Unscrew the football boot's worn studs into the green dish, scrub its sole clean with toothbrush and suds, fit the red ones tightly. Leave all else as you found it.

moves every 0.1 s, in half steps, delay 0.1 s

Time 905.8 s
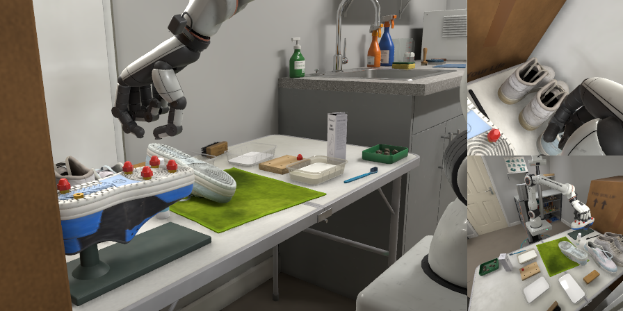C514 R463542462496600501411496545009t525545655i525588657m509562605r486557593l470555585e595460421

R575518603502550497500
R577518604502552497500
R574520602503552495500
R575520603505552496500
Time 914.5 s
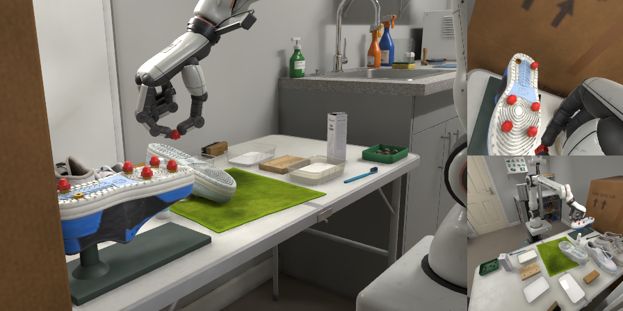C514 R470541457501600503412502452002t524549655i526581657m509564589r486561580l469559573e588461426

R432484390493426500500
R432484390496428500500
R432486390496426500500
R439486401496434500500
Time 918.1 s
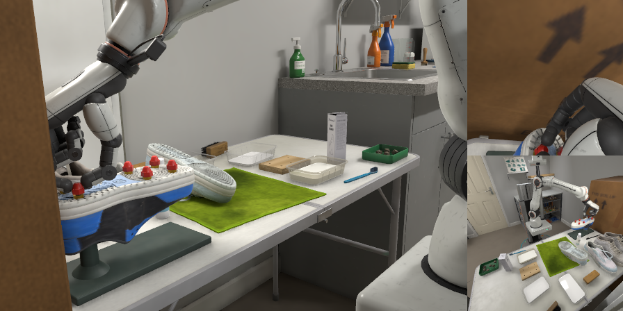C514 R441551413500600500404500471002t524549655i526581657m509564589r486561580l468560572e571465421

R504500500502542501500
R504500500502542501500
R504500500503542499500
R504500500503542499500
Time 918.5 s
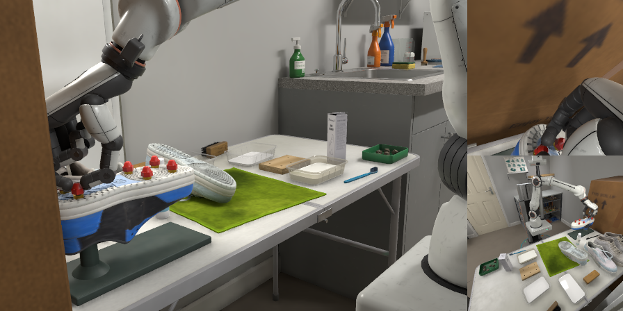C514 R441551413500600500400500503002t524549655i526581657m509564589r486561580l468560572e575463419

R504500500502542501500
R504500500502540501500
R504496500503524499500
R504494500
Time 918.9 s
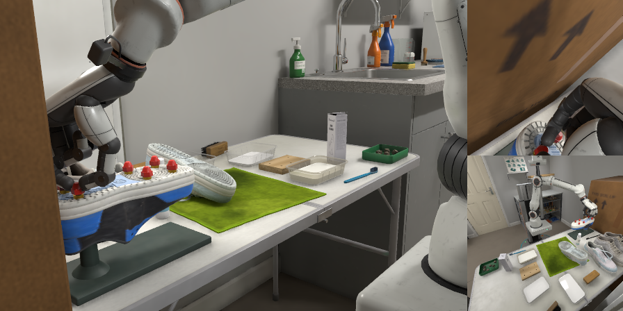C514 R442551413499600500405499532002t524549655i526581657m509564589r486561580l468560572e576463417

R503492499
R502492501500500500500
hold
hold
R503492499t500503499i500496498
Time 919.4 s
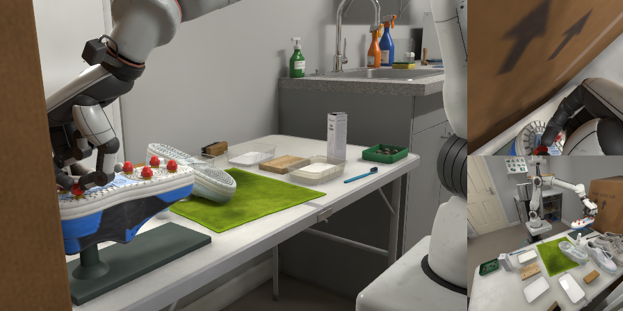C514 R442550413500600501406500533001t525550655i526581658m509564589r486561580l468560572e575464417

R503490499500498500500t500500499i500501500
R503490499501482503500t500499500
R503494499501462506500t500496500i500504500m500500502r500499501l500499501
R503496502500454507500t500494500i499507499m500499508r500497504l501497504
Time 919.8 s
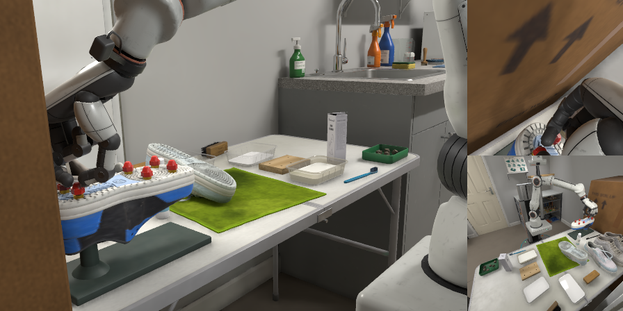C514 R442549412499600501403498523002t524549654i526582658m509564589r486561580l468560572e576463417

R503498502499456509500t500496500m500499508r500499504l502496506
R502500504498460511500m499500509r500498509l501499506
R502502504496462510500m499500508l501499504
R502502504498464508500m500500503r500500505
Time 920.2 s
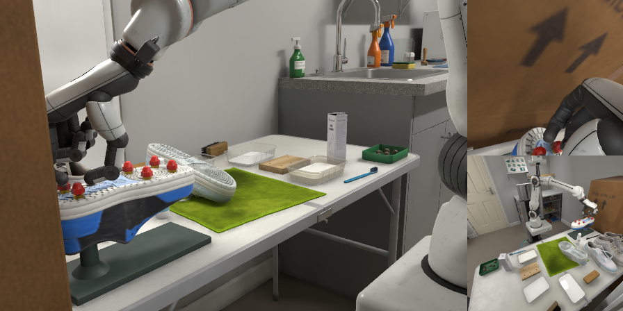C514 R441549413491600500401492487010t524545655i525589657m509563601r486558589l469556580e579462420

R503504502497466505500m500500503r500500503l501500502
R502502501497462505500t500501500m500500503r500500503l501500502
R499500502496456502500l500500503
R499500502497448501500m500500502r500499502
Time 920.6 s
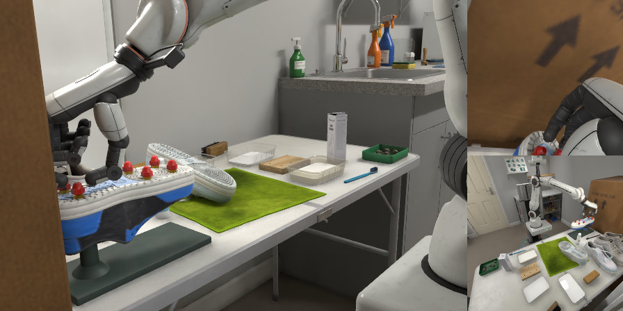C514 R441549413489599497408488464009t524545655i525589657m509562604r486558592l470556582e577463421

R500500500497438501500l500500502
R500500500497430498500
R500500500497422498500l501500501
R500500500497420498500
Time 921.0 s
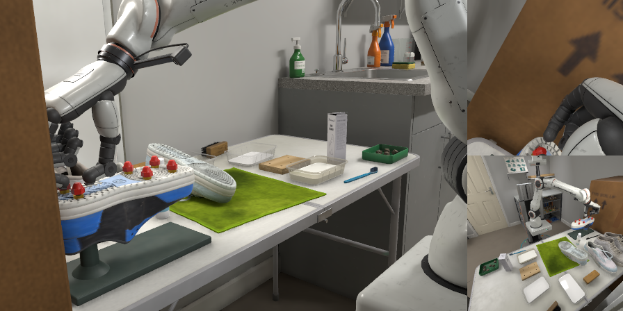C514 R441549412492599492441489420009t524545655i525589657m509562605r486557594l469555584e561469427

R500500500498420496500
R500506500498426496500
R501510498498430496500
R504510498500436496500
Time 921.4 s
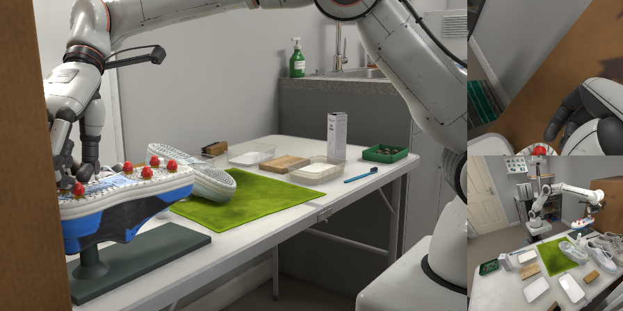C514 R441550412497599489487489401009t524545655i525589657m509562605r486557594l470555585e545480431

R504508498500442496500
R503504499500462496500
R503504499500484496500
hold
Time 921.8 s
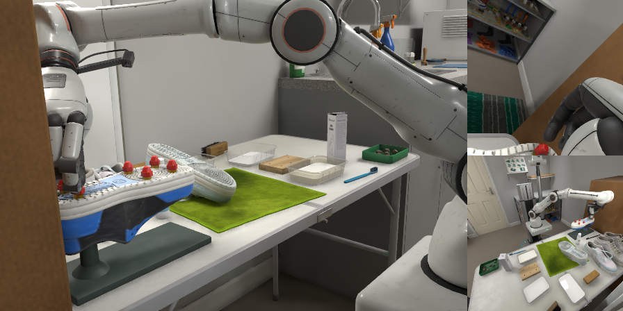C514 R441551411501599489522489403009t524545655i525589657m509562605r486557594l470555585e530495432

hold
hold
hold
Rt500503500i500496500
Rt500504500i500495500
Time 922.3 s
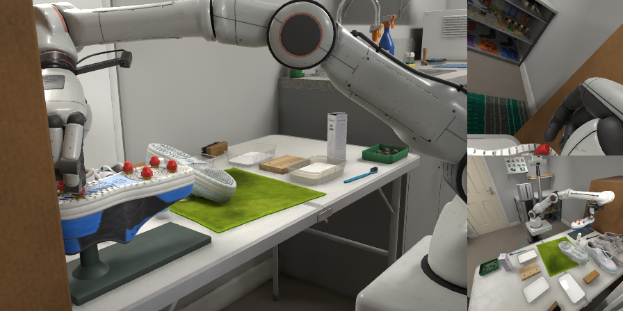C514 R441552411503599489523489403009t524545655i525589657m509562605r486557594l470555585e528497431

Rt500504500i500494500
Rt500503500i501494499
Rt500498500i501494500
Rt500498500i500499500
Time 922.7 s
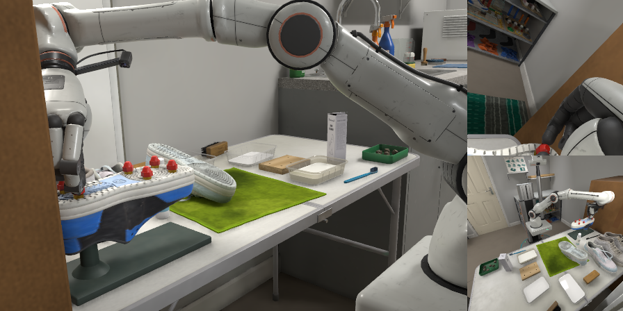C514 R441552411503599489522489403002t524549655i525583657m509562605r486557594l470555585e528497431

Rt500503498i500497498m500500498r500501498l500500499
R502498501m500500496r500501496l500501497
R502498501500506500500t501504499i501496498m500500495r500500496l501500496
R502498501500524500500m500500496r500500496l501501496
R502498501499544502500t501504499i501495498m500500496r500501496l500501497
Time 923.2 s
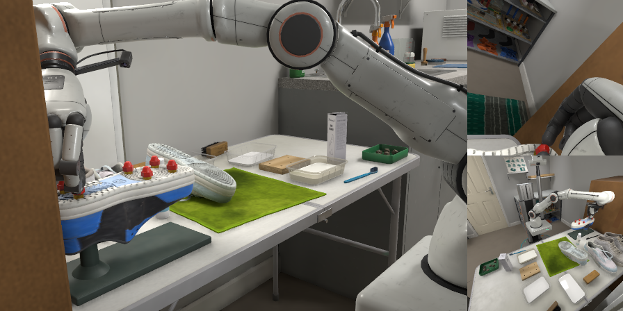C514 R441552411503599489521489403002t524549654i526581657m509562602r486557591l470556582e529496432

R503498502499560502500t500505498m500500496l500501497
R503498502501568503500i500494497m500500496r500501497l500501497
R503498502501572503500t501506498i501493497m500500497r500501497
R503498502500576504500t501507498m500500497r499501497l500501498
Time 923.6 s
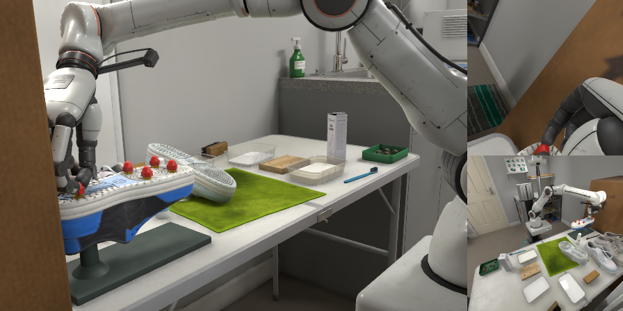C514 R441552412499599489481489402002t524549654i526581657m509562596r486558586l469557578e543481431

R505498503500578504500
R506498501502578504500t501508497i501492496m500501497r500501497l500500498
R506498501502576504500
R506498501502568504500t501509496i502491495m500501497r500501497l501501498
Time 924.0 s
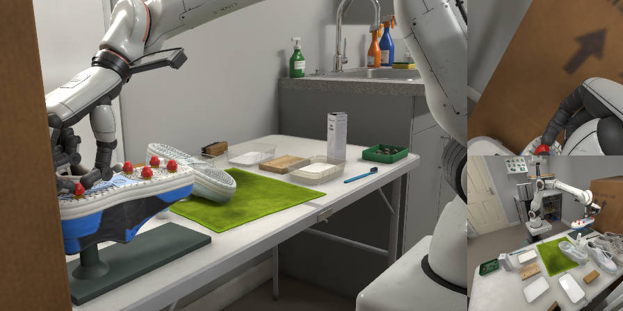C514 R441551412493599492431489429002t524549655i526581657m509563593r486559583l469558575e563468426

R506500501502558501500
R506500501502552501500
R504500500503544502500m500500499r499501499l500500499
R504498500503536502500
